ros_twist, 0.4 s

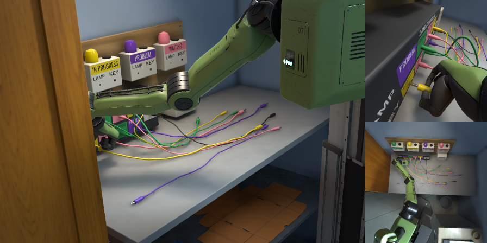R 454 -594 858, 27 -23 -93, -91 -39 -16, 2, tips 19 34 106, 20 58 108, 6 45 63, -10 43 56. Base. Camera 672 747 1455, -34 -87 -36, -92 38 -6

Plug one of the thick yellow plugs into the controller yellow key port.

twist: {linear: {x: 0.005, y: -0.008, z: 0.000}, angular: {x: -0.02, y: -0.01, z: 0.02}}
gripper: {position: 0.000}
thumb: {thumb_x: 0.004, thumb_y: 0.017, thumb_z: -0.014}
index: {index_x: 0.007, index_y: -0.013, index_z: -0.015}
middle: {middle_x: 0.000, middle_y: 0.000, middle_z: 0.000}
ring: {ring_x: 0.000, ring_y: 0.000, ring_z: 0.000}
cmd_vel: {linear: {x: 0.000, y: 0.000}, angular: {z: 0.000}}
